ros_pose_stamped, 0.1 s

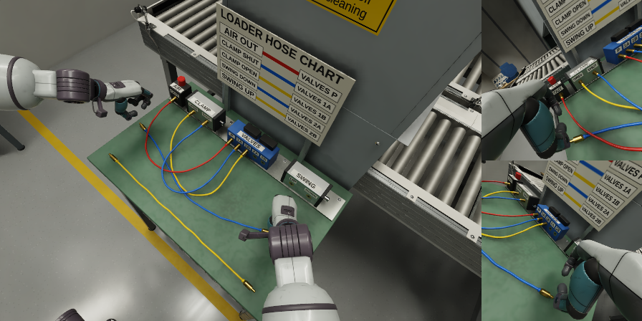R 758 -265 937, 0 1 -100, 91 41 1, 8, tips 24 38 133, 26 79 135, 8 54 93. L 757 345 949, 13 -1 -99, -99 2 -13, 8, tips 24 -38 134, 26 -79 135, 8 -55 93. Base. Camera 461 -324 1746, 42 29 -86, 65 -76 6
right_pose: {position: {x: 0.7582, y: -0.2653, z: 0.9369}, orientation: {x: -0.542, y: -0.840, z: -0.004, w: 0.001}}
right_gripper: {position: 0.0081}
right_thumb: {thumb_x: 0.0243, thumb_y: 0.0380, thumb_z: 0.1331}
right_index: {index_x: 0.0262, index_y: 0.0789, index_z: 0.1354}
right_middle: {middle_x: 0.0080, middle_y: 0.0541, middle_z: 0.0928}
left_pose: {position: {x: 0.7568, y: 0.3449, z: 0.9485}, orientation: {x: -0.700, y: 0.711, z: -0.048, w: 0.042}}
left_gripper: {position: 0.0083}
left_thumb: {thumb_x: 0.0244, thumb_y: -0.0380, thumb_z: 0.1336}
left_index: {index_x: 0.0263, index_y: -0.0788, index_z: 0.1352}
left_middle: {middle_x: 0.0082, middle_y: -0.0547, middle_z: 0.0928}
base: {forward: 0.0000, left: 0.0000, turn_left: 0.000}

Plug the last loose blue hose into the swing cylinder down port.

right_pose: {position: {x: 0.7522, y: -0.2773, z: 0.9296}, orientation: {x: -0.541, y: -0.841, z: -0.001, w: 0.000}}
right_gripper: {position: 0.0084}
right_thumb: {thumb_x: 0.0244, thumb_y: 0.0379, thumb_z: 0.1331}
right_index: {index_x: 0.0261, index_y: 0.0788, index_z: 0.1353}
right_middle: {middle_x: 0.0079, middle_y: 0.0542, middle_z: 0.0928}
left_pose: {position: {x: 0.7446, y: 0.3561, z: 0.9367}, orientation: {x: -0.714, y: 0.697, z: -0.044, w: 0.039}}
left_thumb: {thumb_x: 0.0243, thumb_y: -0.0380, thumb_z: 0.1336}
left_index: {index_x: 0.0261, index_y: -0.0791, index_z: 0.1351}
left_middle: {middle_x: 0.0082, middle_y: -0.0546, middle_z: 0.0928}
